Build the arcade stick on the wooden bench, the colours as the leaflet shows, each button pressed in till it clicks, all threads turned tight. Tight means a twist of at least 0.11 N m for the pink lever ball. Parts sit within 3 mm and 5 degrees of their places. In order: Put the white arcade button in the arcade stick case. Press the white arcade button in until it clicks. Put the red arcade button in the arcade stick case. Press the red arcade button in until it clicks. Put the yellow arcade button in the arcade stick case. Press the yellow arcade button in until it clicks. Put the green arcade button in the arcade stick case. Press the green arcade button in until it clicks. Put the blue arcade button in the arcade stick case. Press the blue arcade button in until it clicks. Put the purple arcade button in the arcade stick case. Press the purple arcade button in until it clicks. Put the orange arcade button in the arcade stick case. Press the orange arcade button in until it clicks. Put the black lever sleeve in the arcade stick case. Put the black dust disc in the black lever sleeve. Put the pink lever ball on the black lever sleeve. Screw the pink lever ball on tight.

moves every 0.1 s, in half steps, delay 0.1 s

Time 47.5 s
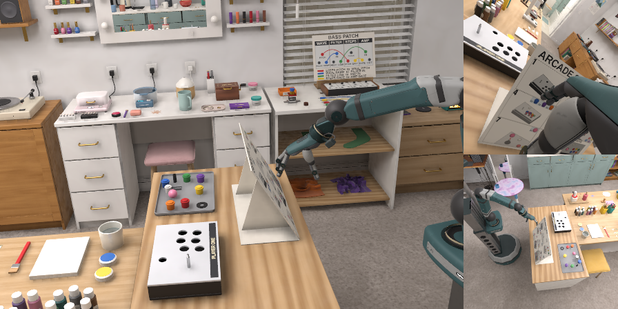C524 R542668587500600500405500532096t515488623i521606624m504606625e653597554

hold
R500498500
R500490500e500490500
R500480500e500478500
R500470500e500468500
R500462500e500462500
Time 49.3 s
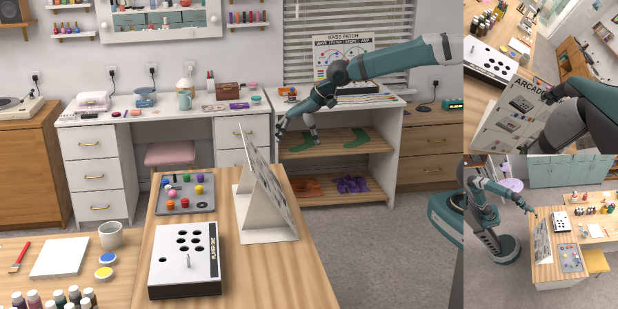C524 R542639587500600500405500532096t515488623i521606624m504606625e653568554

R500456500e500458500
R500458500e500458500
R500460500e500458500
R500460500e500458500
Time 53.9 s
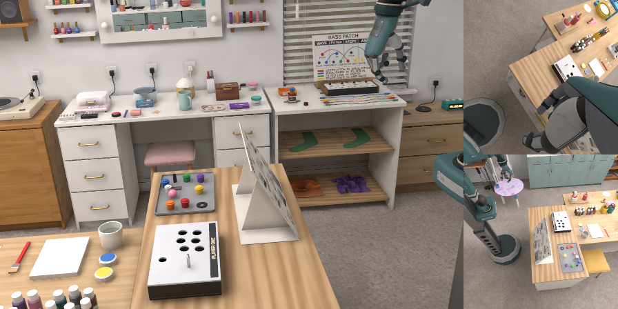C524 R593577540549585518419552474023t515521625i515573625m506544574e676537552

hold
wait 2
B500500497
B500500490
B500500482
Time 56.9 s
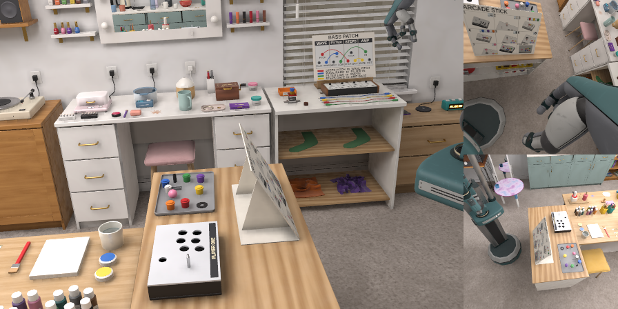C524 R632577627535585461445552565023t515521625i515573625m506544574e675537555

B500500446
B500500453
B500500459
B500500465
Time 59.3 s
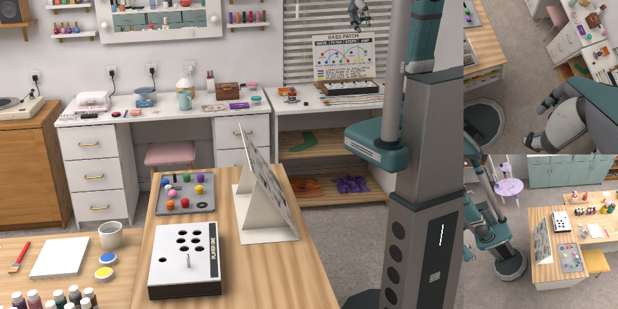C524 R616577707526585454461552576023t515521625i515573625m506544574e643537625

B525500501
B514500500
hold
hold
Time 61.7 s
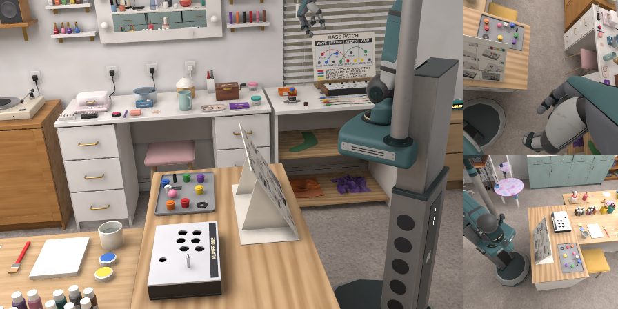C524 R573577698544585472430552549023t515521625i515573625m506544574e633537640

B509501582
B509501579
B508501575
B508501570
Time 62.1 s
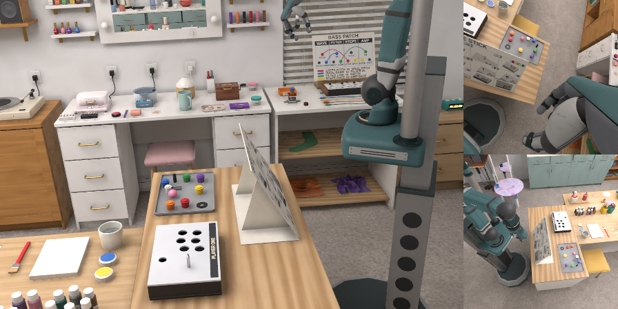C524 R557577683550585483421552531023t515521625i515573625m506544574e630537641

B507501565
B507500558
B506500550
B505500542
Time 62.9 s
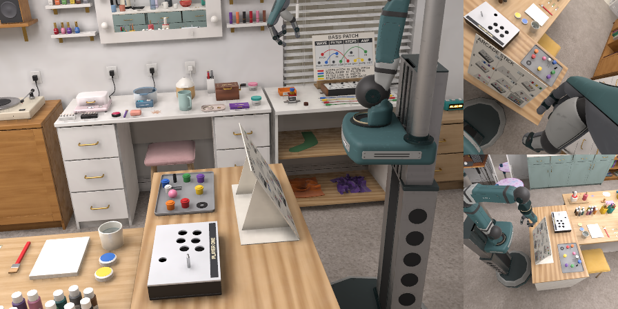C524 R544577660552585499415552506023t515521625i515573625m506544574e626537642

R498500501
hold
hold
hold
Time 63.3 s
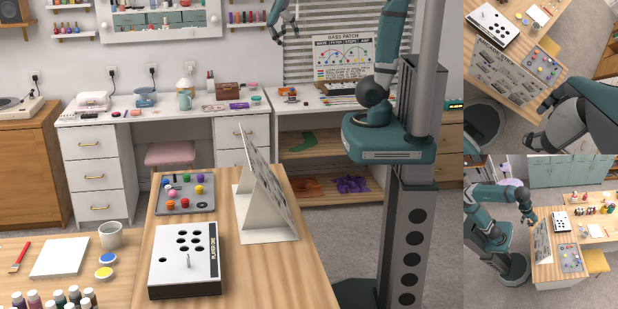C524 R544576660552585499415552505023t515521625i515573625m506544574e625537642

R478526502500504504500t500501500i500499500
R456552505501510509500t500505499i500498500m500500499
R439572506502512511500t500501500i500501500m500499500
R431580506500514512500i500499500m500500501
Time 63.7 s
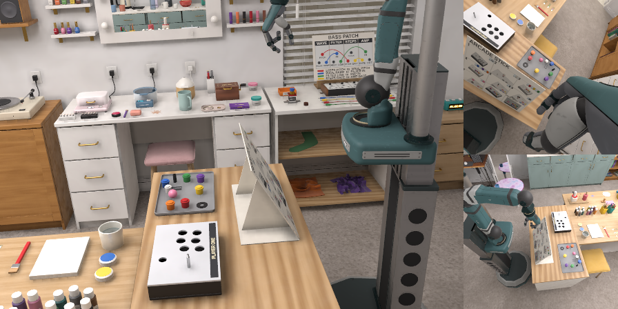C524 R538584661549587497413549509020t515523624i516572625m506544574e624537642

R430584507501516513500m500500501
R428586508500516516500
R427586506500514516500
R427586506499514514500
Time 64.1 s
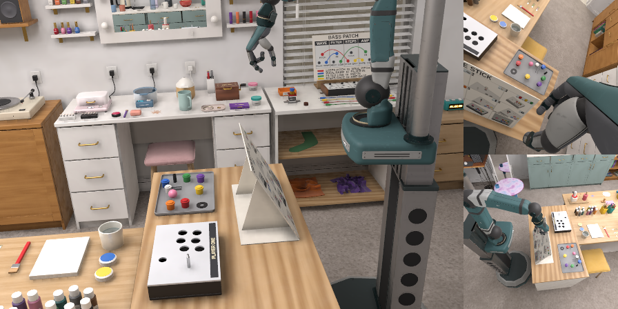C524 R522601662540591492411541519021t515522625i516572625m506543575e615536644

R427586506498516515500
R430586507499516517500
R430586507499516517500
R430586507499516517500
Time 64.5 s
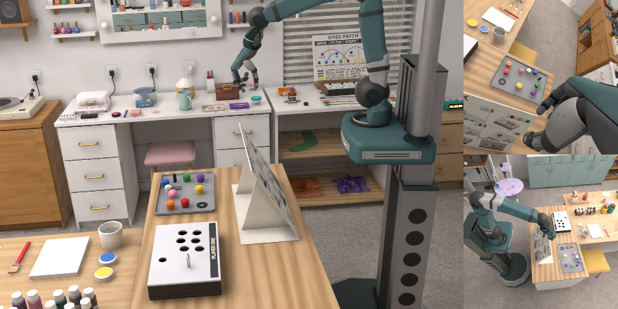C524 R507620663530594487410533528021t515522625i516572625m506543575e603537647

R428586508498514515500
R428586508498514515500
R428586508496516516500
R428586508497516518500
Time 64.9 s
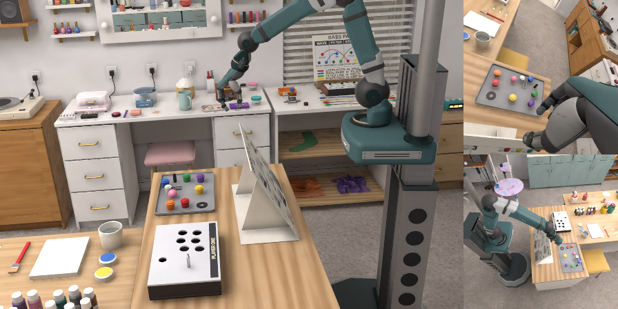C524 R491638665519596482411525537021t515522625i516572625m506543575e588540650

R428586508496514516500
R430586507496514516500
R427586506494516517500
R430586507494516517500
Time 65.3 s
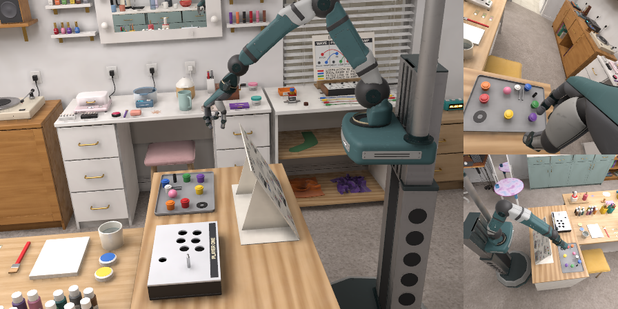C524 R476656666507597477413517546021t515522625i516572625m506543575e571547653

R430586507494514517500
R428586508494514517500
R428588508494514517500
R428588508493514516500
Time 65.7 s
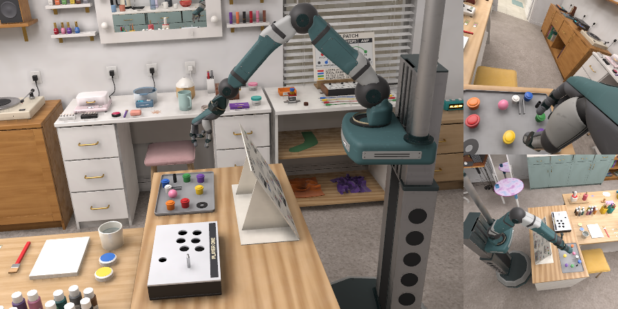C524 R460674667493596473417510554021t515522625i516572625m506543575e555560656

R428588508493514516500
R428588508492512519500
R430586507492512519500
R432584508491512517500
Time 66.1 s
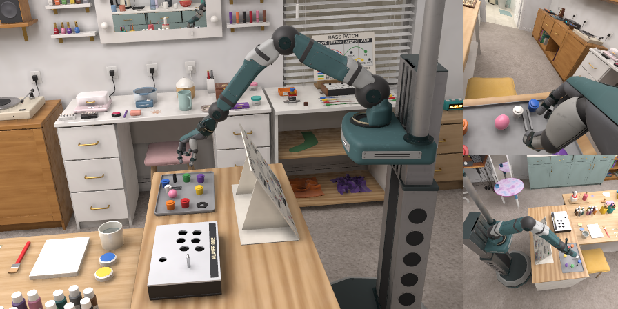C524 R444692669481593469421504561021t515522625i516572625m506543575e541577659

R442572509492510514500
R456554508496508512500
R475528505498504508500
R492510502
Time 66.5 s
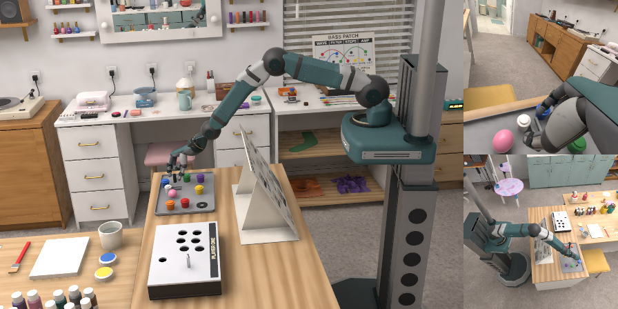C524 R433706670471590466425501566021t515522625i516572625m506543575e533595660

hold
hold
R487522498
R474542495
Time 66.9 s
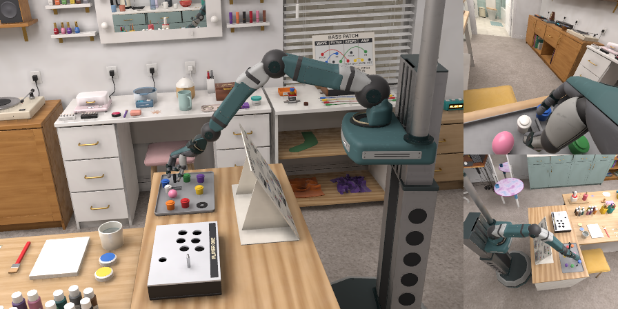C524 R433706670470589466425500566021t515522625i516572625m506543575e532597660

R470548492500498500500
R475538494
R488520496
R497506499
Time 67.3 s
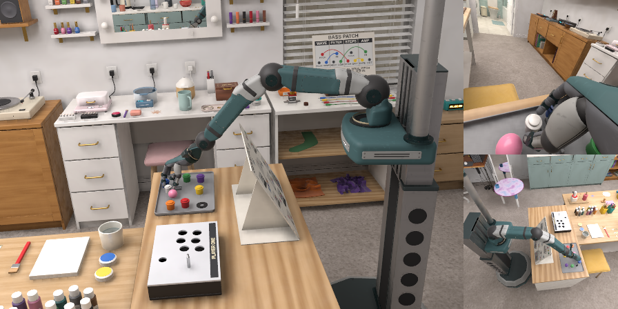C524 R427715668471589466424500565021t515522625i516572625m506543575e529609659

hold
hold
R500500500t500506500i499495500
Ri500490500
hold
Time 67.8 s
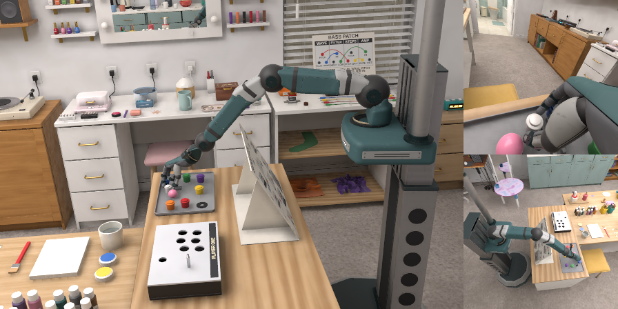C524 R427716668470589466424500565017t515524625i515569625m506543575e529610659

Rt500505500i500495500
Rt500505499i500499499m500500499
Rt501509498i501495498m500500497
Ri501493498
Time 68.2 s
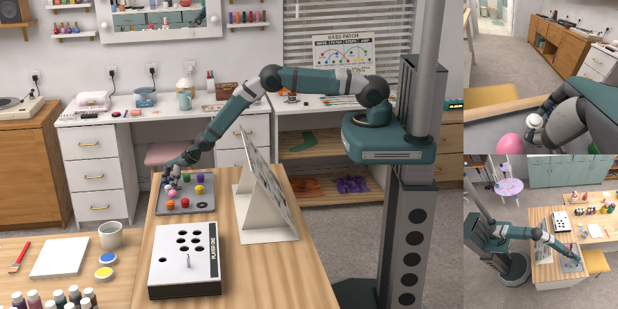C524 R427716668470589466424500565013t515527625i515566625m506543574e529610659

Rt501508498i501491498m500500497
R500498500m500500497
R500488500m500500497
R500476500m500500497
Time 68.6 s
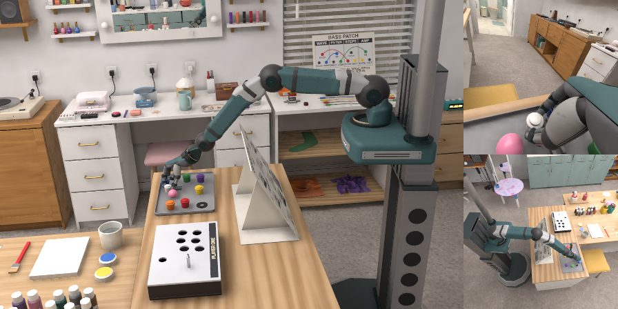C524 R427715668470589466424500565011t515528624i515565625m506544570e529610659

R500462500
R500454500m500500497
R500454500
R500466500m500500497
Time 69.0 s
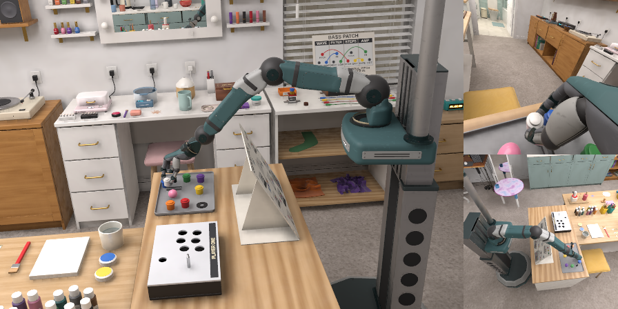C524 R427707668470589466424500565011t515528624i515565625m506544567e530604659

R500482500
Rm500501497
hold
R500500500
R501498495
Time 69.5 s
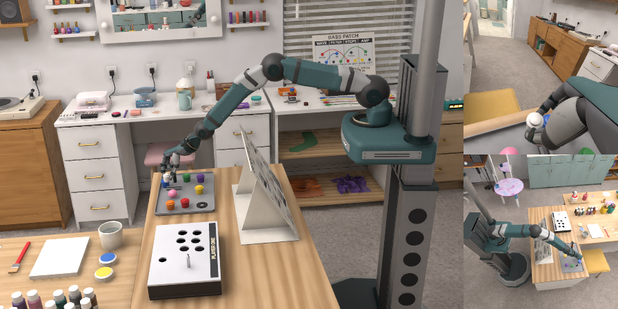C524 R427704668470589466424500565012t515528624i515565625m507544563e531600659

R502496468499496498500
R504494437499492498500
R506490413499488498500
R509488402499486498500
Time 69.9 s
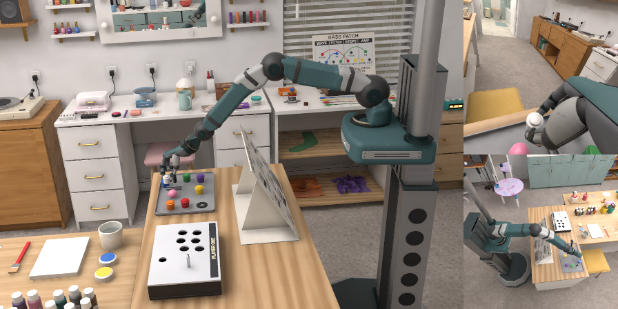C524 R427703662472589464422501563012t515528624i515565625m507545563e531598656

R509490394497486499500
R508490393497486499500
R507488391499484498500
R509490390498484497500
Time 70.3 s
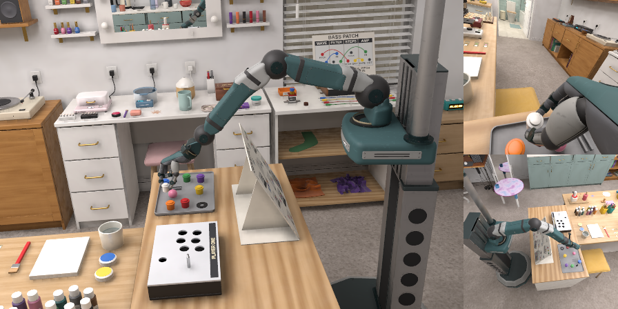C524 R429701643476589461417502556012t515528624i515565625m507545563e532595647

R509490390498484497500
R509488390499484498500
R510488392499486498500
R510490392496486498500
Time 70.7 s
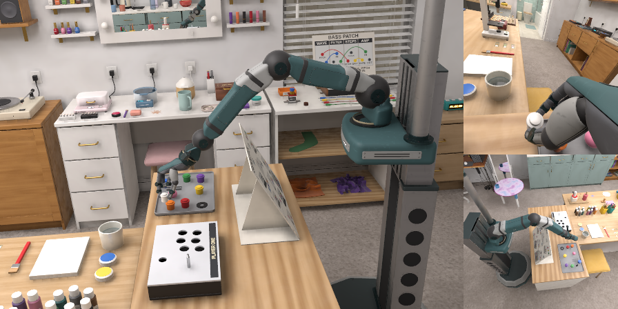C524 R431699618483589458411504545012t515528624i515565625m507545563e532593637

R509490390498486497500
R507488391499484498500
R510488392499484498500
R510490392499486498500
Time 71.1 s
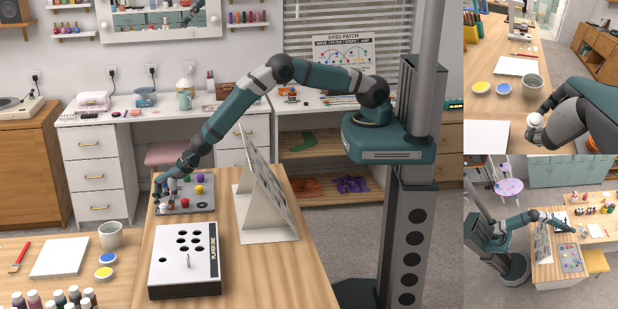C524 R433696595489589455407506535012t515528624i515565625m507545563e534594627

R510490392499486498500
R510490392499486498500
R510488392499486498500
R510490392499488498500
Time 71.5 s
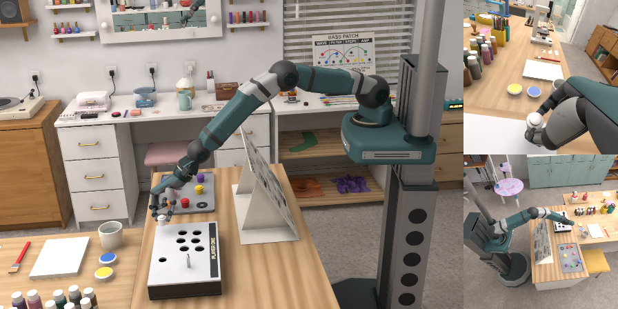C524 R435695575495589454404508526012t515528624i515565625m507545563e535598617

R510492392499488498500
R510498396499488498500
R508514412499490498500
R506530431499492498500
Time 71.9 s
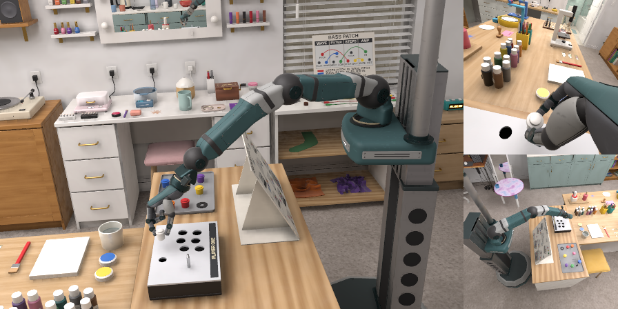C524 R437693550501588453402510515012t515528624i515565625m507545563e537607608

R504536460
R502530487
R501518497
R500512500
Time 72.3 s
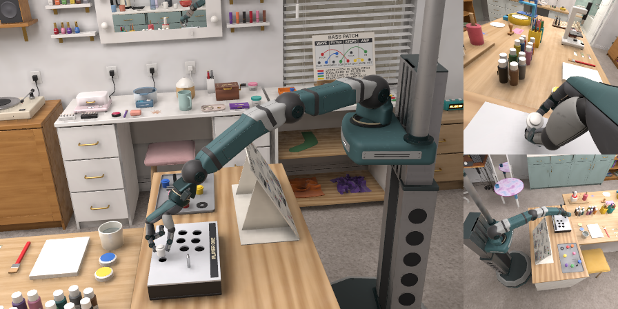C524 R438699541504588453401511512012t515528624i515565625m507545563e537619604

hold
hold
hold
R503498501498496508500
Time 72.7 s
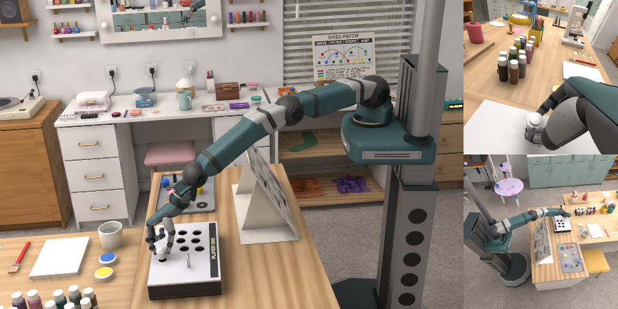C524 R438701541504588453401510512012t515528624i515565625m507545563e537621604

R507498500499492514500
R507496500499492517500
R505498501499494514500
R504502500501496509500
